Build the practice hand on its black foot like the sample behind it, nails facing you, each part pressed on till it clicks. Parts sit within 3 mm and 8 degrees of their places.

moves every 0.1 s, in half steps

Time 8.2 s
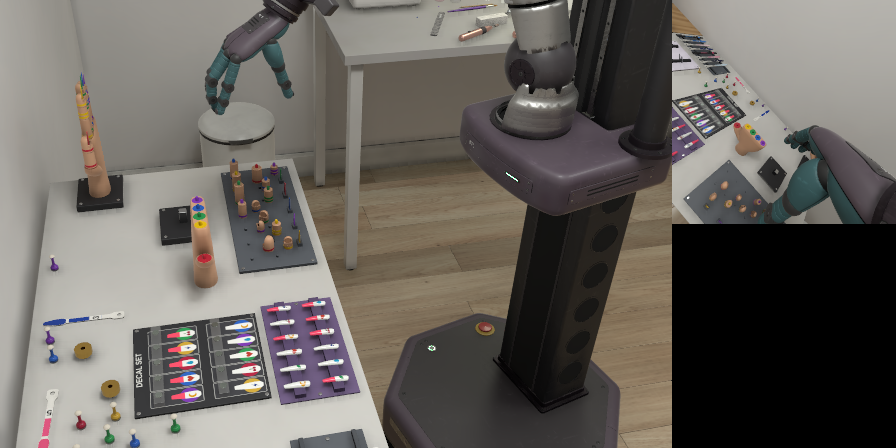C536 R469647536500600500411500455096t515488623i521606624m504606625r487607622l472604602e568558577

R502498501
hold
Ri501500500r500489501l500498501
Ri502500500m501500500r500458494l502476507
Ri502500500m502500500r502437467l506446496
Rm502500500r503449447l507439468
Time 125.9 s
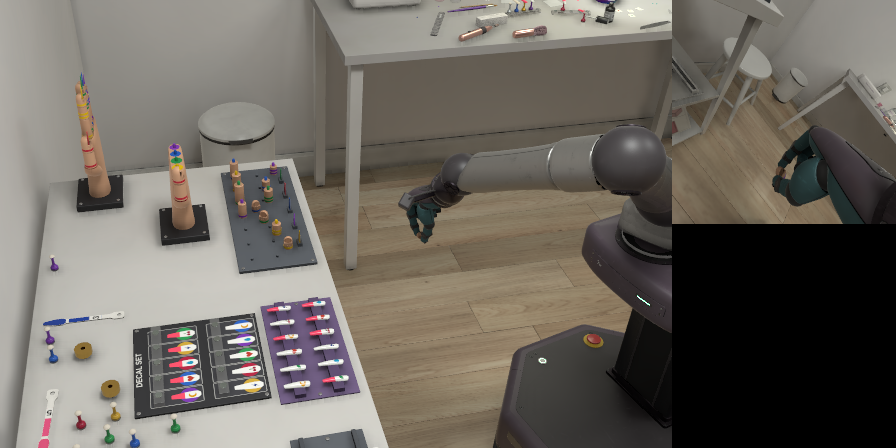C536 R545743579508600504453500588003t515533624i516559625m506544568r490541561l479540555e605648495

R502446501e497448500
R500444503e499446502
R500446503e499448502
R500448500e499450502
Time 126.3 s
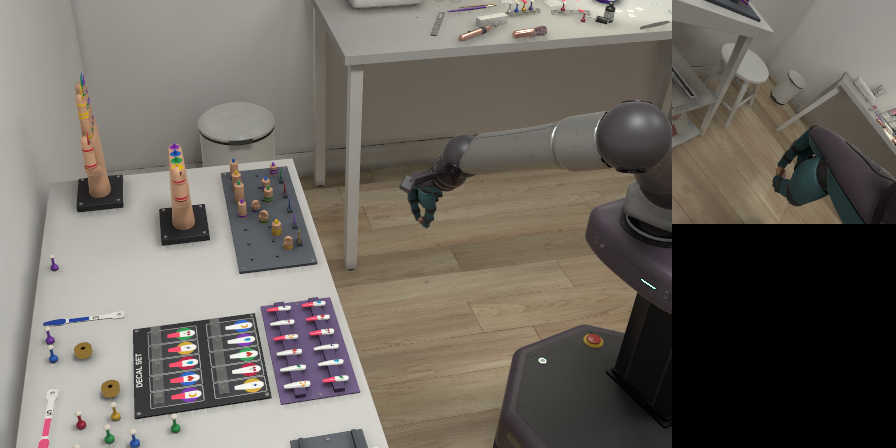C536 R545734579508600504453500588003t514533624i516559625m506544568r490541561l479540555e605639495

R500454500e497452500
R500460500e494454501
R502468501e494462501
R502474501e496472499
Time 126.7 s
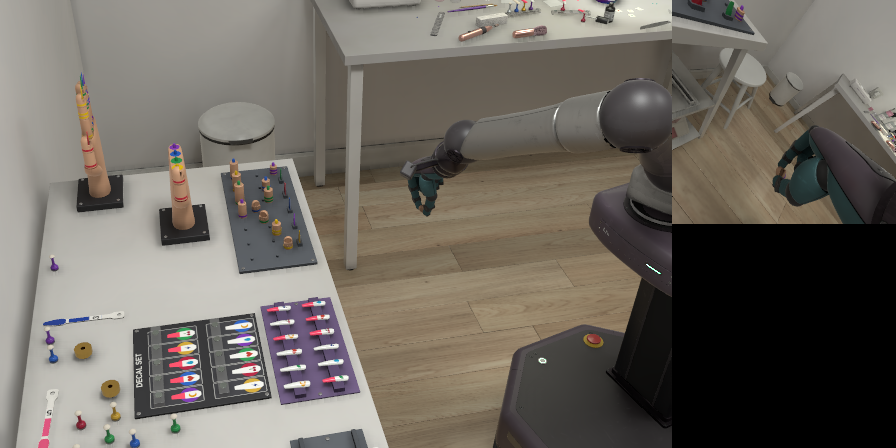C536 R545727579508600504453500588003t514533624i516559625m506544568r490541561l479540555e605631495

R502482501e498484499
Re500492500
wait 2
R502498501
R502494501
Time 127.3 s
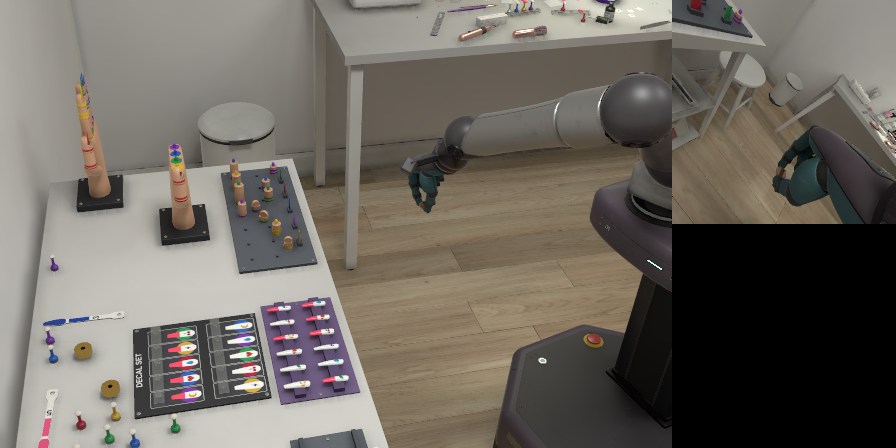C536 R545725579508600504453500588003t514533624i516559625m506544568r490541561l479540555e604629495

R502486501e500488500
R502472501e498472499
R502456501e497456500
R502444501e500446500
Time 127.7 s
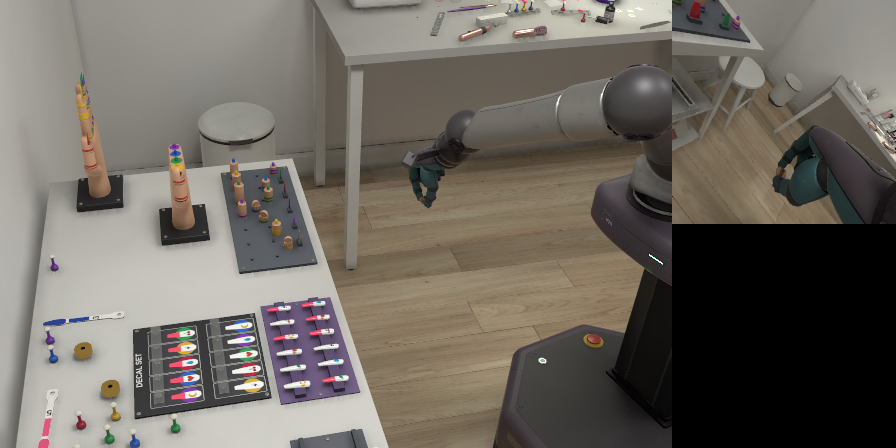C536 R545721579508600504453500588003t514533624i516559625m506544568r490541561l479540555e605624495

R502432501e506442499
R502434501t502503499e506444499
R502440501e503446500
R500446503e500448500
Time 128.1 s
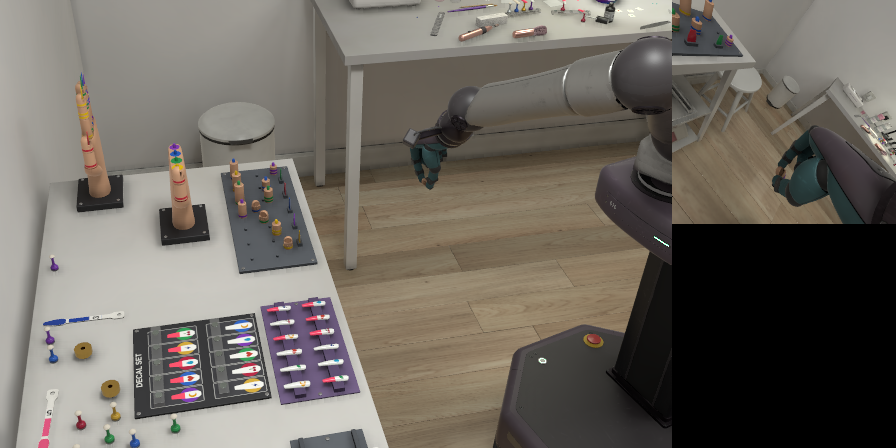C536 R545710579508600504453500588003t515533624i516559625m506544568r490541561l479540555e605614495

R499448502e499450502
R500450503e497452500
R502448501e498450499
R502446501e498448499
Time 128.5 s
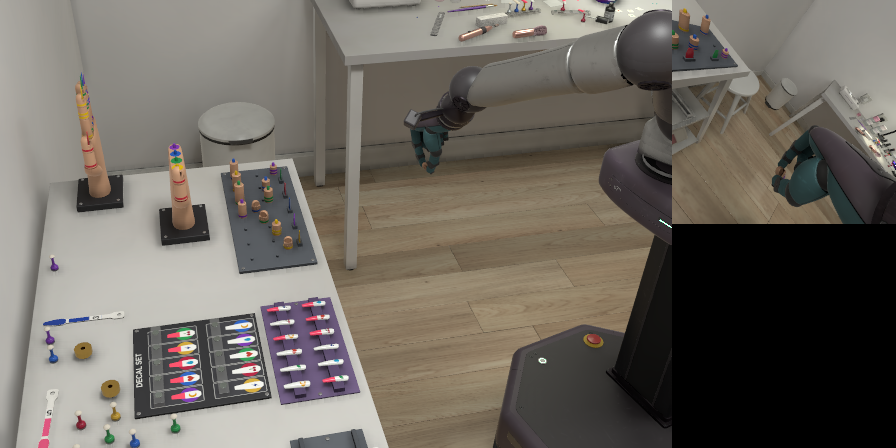C536 R545701579508600504453500588003t516533624i516559625m506544568r490541561l479540555e605606495

R502444501e500446500
R502446501e499448502
R502448501t499504500e499448502
R502456501e494452501
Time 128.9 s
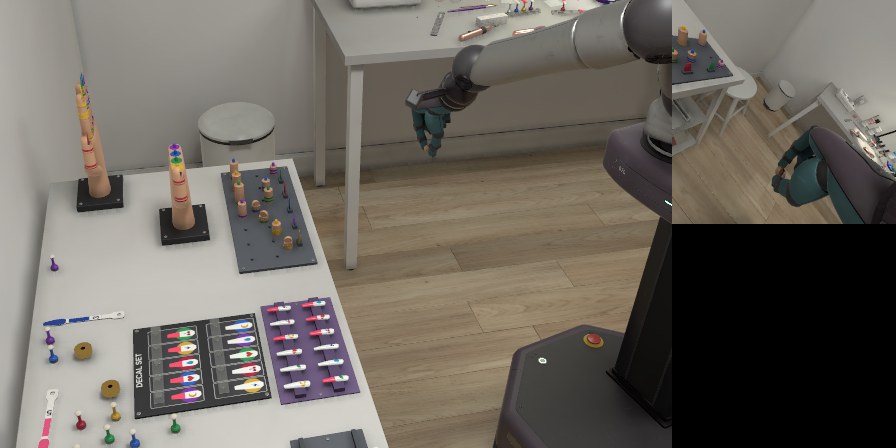C536 R545692579508600504453500588003t516533624i516559625m506544568r490541561l479540555e605596495

R500468503e492460501
R500482503e494478501
Re497492500
hold
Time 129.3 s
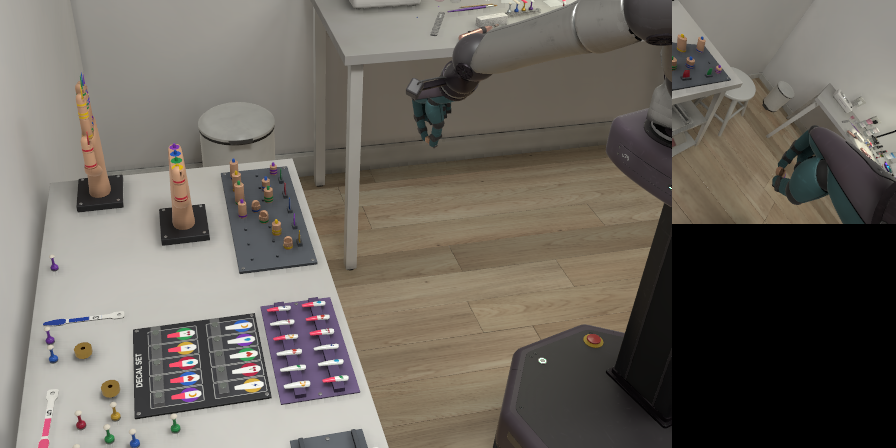C536 R545688579508600504453500588003t515533625i516559625m506544568r490541561l479540555e604591495

hold
B503498500
B510493500
B520485500
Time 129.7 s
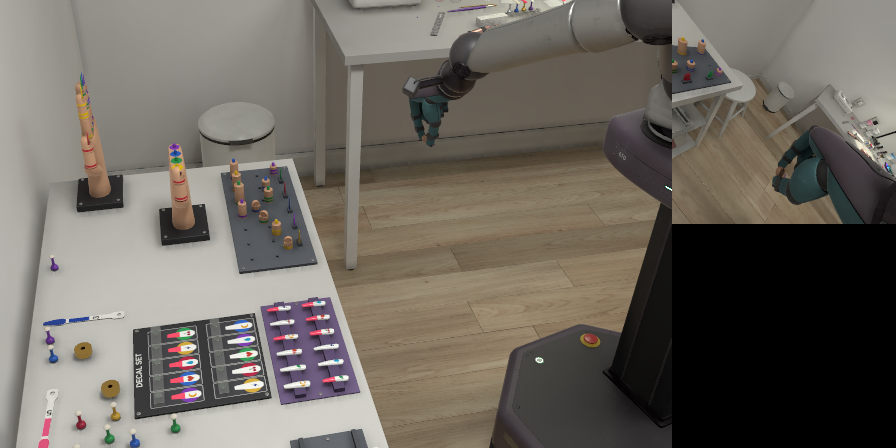C536 R542688580507600504453500588003t514533625i516559625m506544568r490541561l479540555e602591495

B529478500
B538472499
B544467499
Rt502504499 B548464500
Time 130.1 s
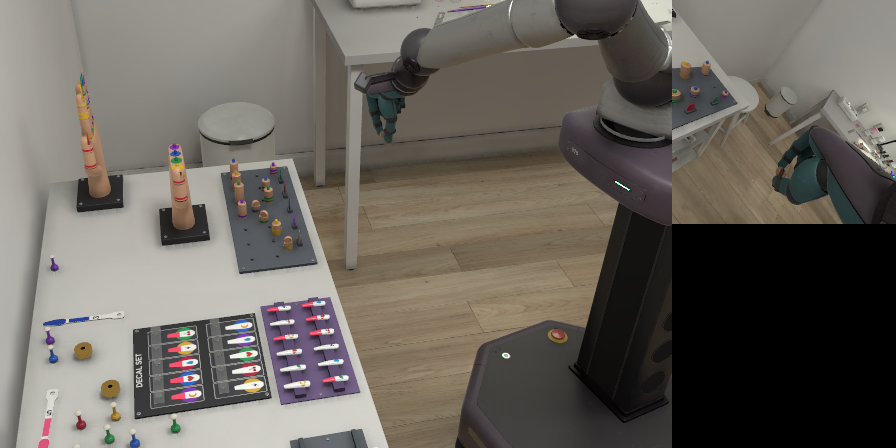C536 R521688584508600504453500588003t515533625i516559625m506544568r490541561l479540555e583591499

B550463500
B550463499
B547465499
B543468500
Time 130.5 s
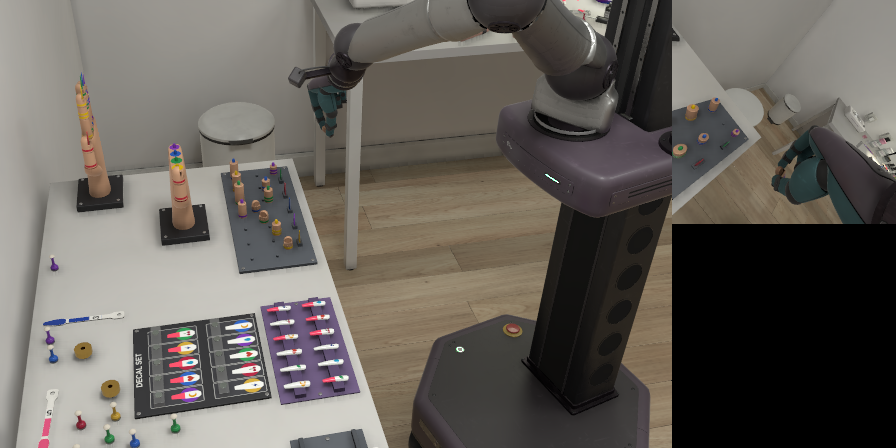C536 R494688589508600504453500588003t516533625i516559625m506544568r490541561l479540555e556591504

R504498501 B537473500
Rt500504499 B529479500
B519486500
B509493500
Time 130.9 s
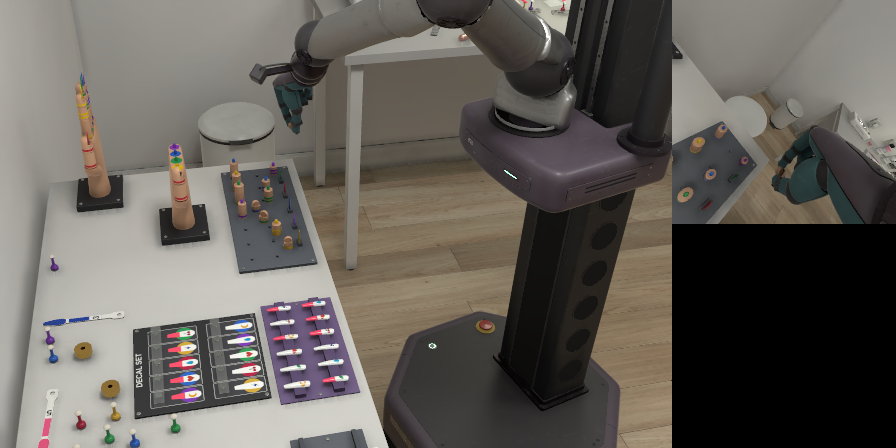C536 R480688591508600504453500588003t516533625i516559625m506544568r490541561l479540555e540591507

hold
hold
hold
hold
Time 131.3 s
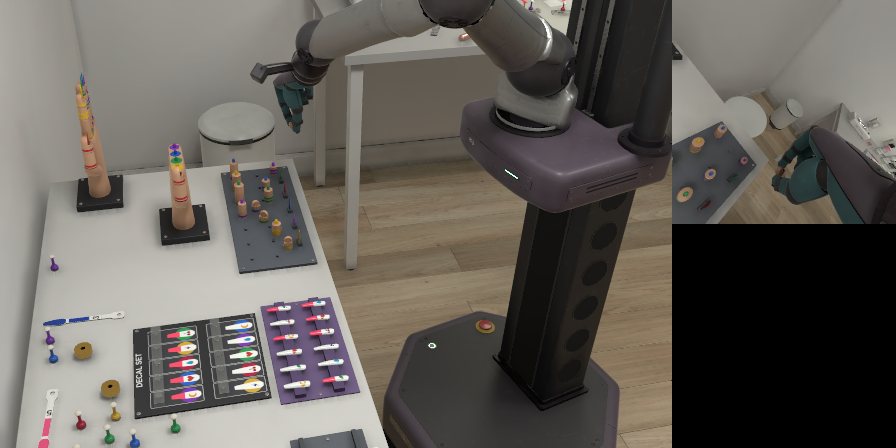C536 R481688591508600504453500588003t515533625i516559625m506544568r490541561l479540555e540591507

hold
hold
hold
R499500494498496503500
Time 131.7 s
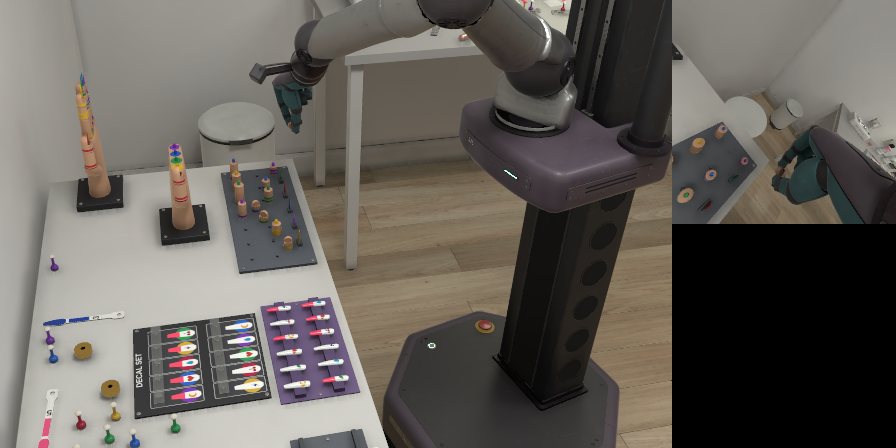C536 R480688591508600504453500588003t515533625i516559625m506544568r490541561l479540555e540591507

R499504484496490505500
R497508473494482511500
R496510462492474514500
R496514452488466516500
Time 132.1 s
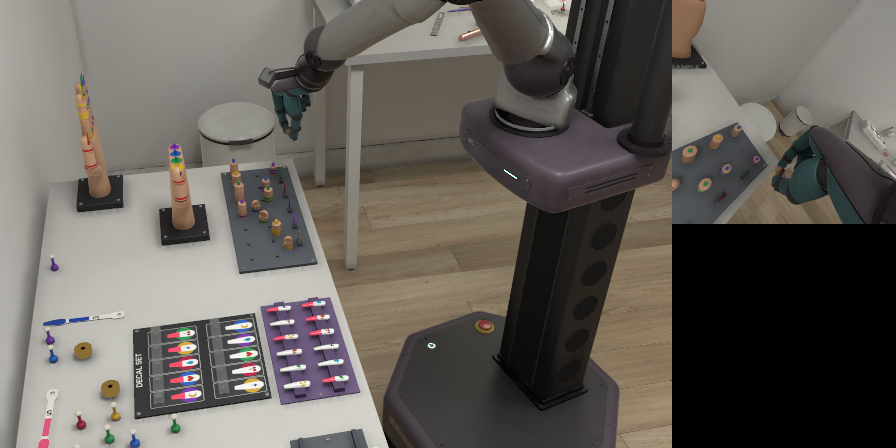C536 R479690586501600501443500582003t515533625i516559625m506544568r490541561l479540555e542585511

R494516444484462518500
R493516442484462518500
R492512444484462518500
R489510444483462517500t499505498i501495498r500500499
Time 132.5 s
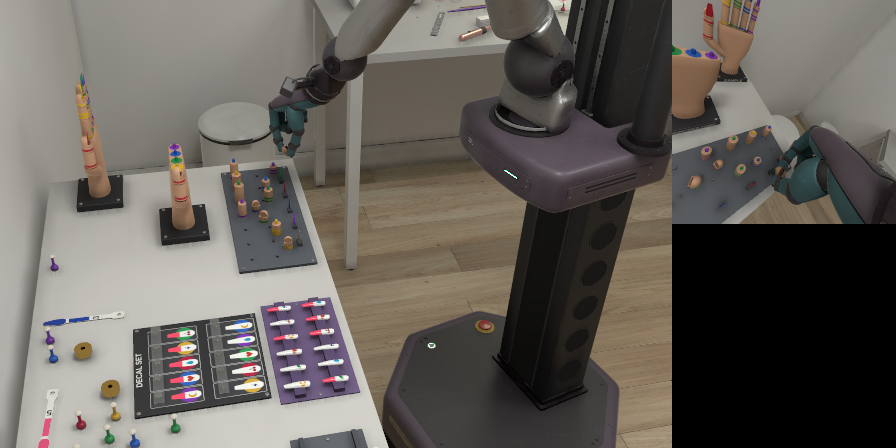C536 R478693576492599491426500567003t515533625i516559625m506544568r490541561l479540555e544569535

R489508444481462516500t499506498i501494498m500500499l500500499
R488508442481462516500t500507498i501493498m500500498r500501498l500501498
R488512439477460515500i501493498m500500497r500501498
R487514436475458514500t501508498i501492498m500500497r500501497l500501498
